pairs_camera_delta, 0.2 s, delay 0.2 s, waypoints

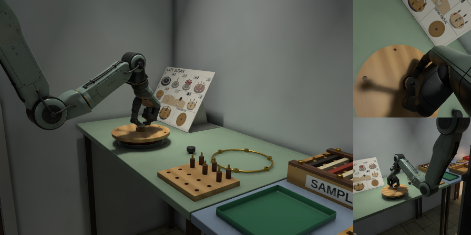R -140 36 1194, -17 99 1, 57 9 82, 12, tips 23 34 129, 24 76 130, 8 54 75, -13 52 68. Base. Camera 380, 1 -97 -23

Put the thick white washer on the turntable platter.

position x=+0 y=-4 z=-1 rotation rx=+0.0 ry=+0.0 rz=-0.3 grip=+1 thumb thumb_x=+0 thumb_y=-1 thumb_z=+0 index index_x=+0 index_y=+1 index_z=+0 middle middle_x=+0 middle_y=+0 middle_z=+0 ring ring_x=+0 ring_y=+0 ring_z=+0 | base forward=-1 left=+0 turn_left=+0.0
